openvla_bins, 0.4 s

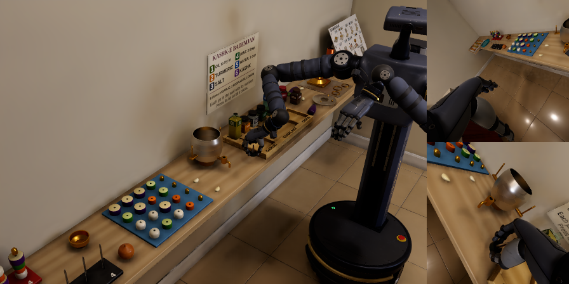R 178 47 2063, 0 81 59, -98 -12 16, 21, tips 16 29 124, 23 64 125, 6 65 125, -10 41 57, -21 41 52. L 472 -41 1623, -1 85 53, 86 -26 43, 96, tips 15 12 123, 21 -106 124, 4 -106 125, -13 -107 122, -28 -104 102. Base. Camera 1192, 1 -85 -53

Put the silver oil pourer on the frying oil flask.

107 58 145 128 128 128 15 128 128 128 128 128 128 128 128 128 128 129 127 128 128 128 128 128 128 128 128 128 255 128 128 128 128 128 128 128 128 128 128 128 128 128 128 128 128 128 128
